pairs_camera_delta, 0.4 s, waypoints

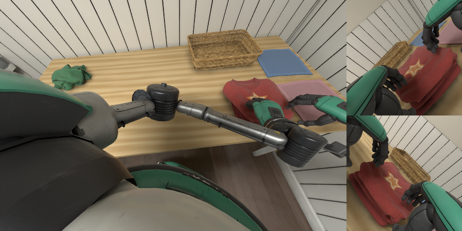R 470 -5 442, -6 20 98, -42 -89 16, 53, tips 15 13 124, 21 81 125, 4 80 125, -13 82 121, -28 83 110. L 315 5 441, 9 19 98, -25 95 -16, 52, tips 15 -13 124, 21 -80 125, 4 -80 125, -13 -81 122, -28 -83 109. Base. Head 26 54. Camera 492, -5 -50 -87

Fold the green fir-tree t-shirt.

R: position x=+6 y=-17 z=-27 rotation rx=-1.5 ry=+0.6 rz=-0.5 grip=+4 thumb thumb_x=+0 thumb_y=-3 thumb_z=+0 index index_x=+0 index_y=+2 index_z=+0 middle middle_x=+0 middle_y=+2 middle_z=+0 ring ring_x=+0 ring_y=+2 ring_z=+0 little little_x=+0 little_y=+2 little_z=+0 | L: position x=-9 y=-15 z=-27 rotation rx=-1.8 ry=+0.3 rz=+0.8 grip=+6 thumb thumb_x=+0 thumb_y=+3 thumb_z=+0 index index_x=+0 index_y=-2 index_z=+0 middle middle_x=+0 middle_y=-3 middle_z=+0 ring ring_x=+0 ring_y=-3 ring_z=+0 little little_x=+0 little_y=-2 little_z=+0 | base forward=+0 left=+0 turn_left=+0.0
